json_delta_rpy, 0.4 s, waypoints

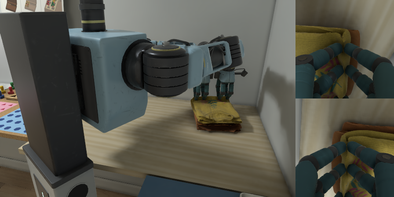R 648 -104 86, 7 8 -99, -70 -71 -11, 0, tips 18 -5 132, 19 10 132, -19 11 130, -19 -5 132. L 572 -25 84, 7 8 -99, 70 71 10, 0, tips 19 6 131, 19 -10 132, -19 -8 131, -19 8 131. Base. Camera -267 -528 465, 65 66 -38, 71 -71 -2

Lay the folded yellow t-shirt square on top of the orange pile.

{"right": {"position": {"x": 5.0, "y": 2.2, "z": -2.4}, "rotation": {"roll": 1.3, "pitch": -1.4, "yaw": -1.5}, "thumb": {"thumb_x": 0.1, "thumb_y": 30.9, "thumb_z": -22.7}, "index": {"index_x": 0.0, "index_y": -44.7, "index_z": -36.9}, "middle": {"middle_x": 0.0, "middle_y": -39.4, "middle_z": -29.8}, "ring": {"ring_x": 0.0, "ring_y": 39.9, "ring_z": -36.3}}, "left": {"position": {"x": 7.1, "y": 5.2, "z": -2.3}, "rotation": {"roll": 1.7, "pitch": -1.5, "yaw": -1.5}, "thumb": {"thumb_x": -0.1, "thumb_y": -30.9, "thumb_z": -21.8}, "index": {"index_x": 0.0, "index_y": 43.5, "index_z": -35.7}, "middle": {"middle_x": 0.0, "middle_y": 41.5, "middle_z": -34.8}, "ring": {"ring_x": 0.0, "ring_y": -40.9, "ring_z": -35.0}}, "base": {"forward": 0.0, "left": 0.1, "turn_left": 0.0}}
